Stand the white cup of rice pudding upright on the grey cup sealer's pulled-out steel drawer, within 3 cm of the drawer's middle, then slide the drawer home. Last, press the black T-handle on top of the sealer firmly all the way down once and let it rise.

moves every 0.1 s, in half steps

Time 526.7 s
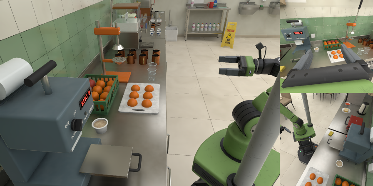C532 R587584445405507531530486594094e648545384

R500498500
R493506507497498497500
R481518520493496496500
R464534538486494495500
R451550555479492491500
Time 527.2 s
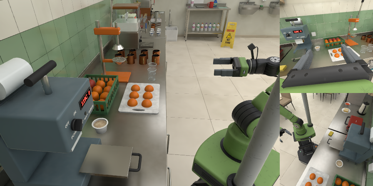C532 R582590450404512527526492596094e649546390

R439560564474490487500
R432562565473490485500
R427560563477492484500
R425558559481494482500
R419556553483496481500
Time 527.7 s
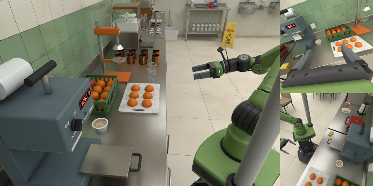C532 R563606467405529514517510598094e644552415

R414554548483496481500
R408550539484496482500
R406546532487496482500
R403544524491496480500
R400542515494498480500
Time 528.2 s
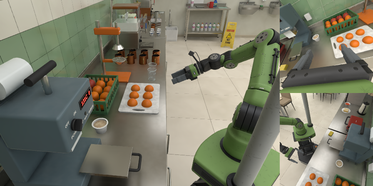C532 R539619476411546504515519597094e628557434

R397540507495498482500
R397540501495498482500
R397538496497500483500
R396536487500500483500
R398536480502498486500
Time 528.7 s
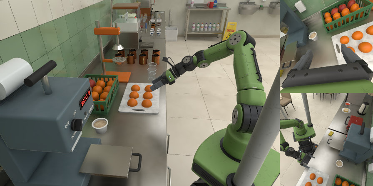C532 R511630476419559501516520597094e605560444

R399536473504498487500
R402536467505500489500
R403536463507500487500
R406538457505500489500
R410540453507498490500
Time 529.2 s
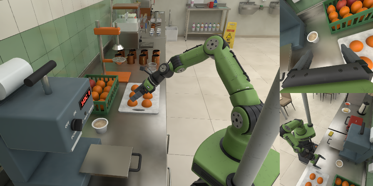C532 R485641467426567502516515598094e581565445

R412542450510498493500
R414542449510498495500
R415544444508498497500
R418546444511500497500
R418546444511500497500
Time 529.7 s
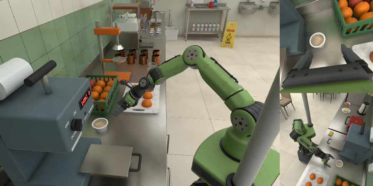C532 R462654453429570506514506599094e558574441

R421544444511498497500
R434538451508498497500
R452526463507500498500
R474514478
hold
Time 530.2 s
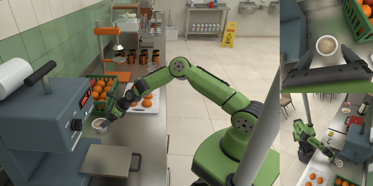C532 R448662443430571509513500599094e542583433

hold
hold
hold
hold
R503494500
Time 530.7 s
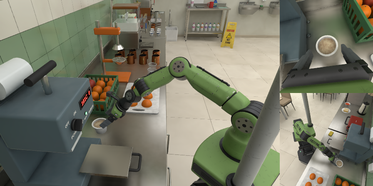C532 R448662443430571509513500599094e542583432

hold
hold
R503498500
R494506500
R483518503
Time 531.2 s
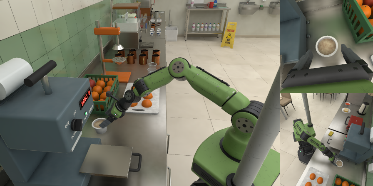C532 R447663443430571509513500599094e542583432

R472530504
R465536505
R463534504
R469530504
R476524505
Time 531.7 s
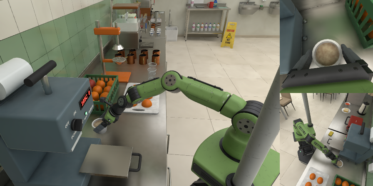C532 R437672445430571509513500599094e534596428

R483518503501500501488
R490510502
R497502500
hold
hold
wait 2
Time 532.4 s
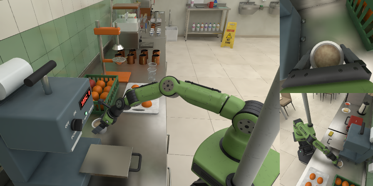C532 R435675445430571510513500599089e532602426

R512482487500496500490
R523466473500492500500
R537442455500490500500
R548428441500486500500
R553420432500484500500
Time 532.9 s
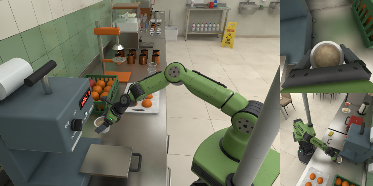C532 R443663435429570504505499600089e538587429

R552424425499484499500
R544432415499484499500
R537444406499484499500
R528462395500482500500
R520476386499482501500
